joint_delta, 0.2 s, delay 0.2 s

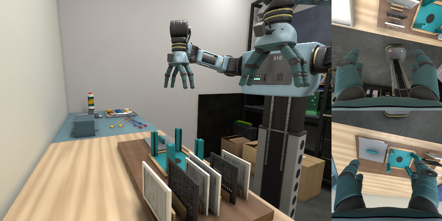R joints 106 31 -94 75 -78 98 135, 544 -159 1160, 0 0 -100, 0 100 0, 112, tips 19 -66 131, 19 66 131, -19 66 131, -19 -66 131. L joints 113 38 -100 82 -72 97 -46, 522 193 1176, 0 0 -100, 0 -100 0, 112, tips 19 66 131, 19 -66 131, -19 -66 131, -19 66 131. Torso joints 775. Base. Camera 995 401 1174, -56 -81 -17, -82 57 0

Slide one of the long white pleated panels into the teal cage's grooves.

R498498499494500500496500 L497495499492500500497500 B556492488
